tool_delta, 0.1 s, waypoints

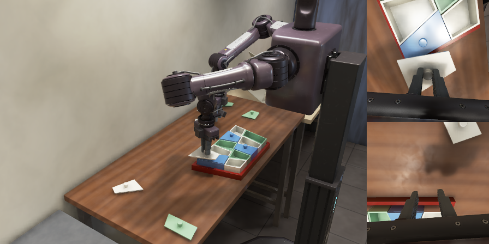R 160 786 1548, 0 100 0, 49 0 87, 36. L 85 772 1219, 0 100 0, 54 0 -84, 17. Base. Camera 1739, 0 46 89, 100 1 0

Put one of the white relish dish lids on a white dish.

R525517500500500482500 L521491500500500506493 B500500500
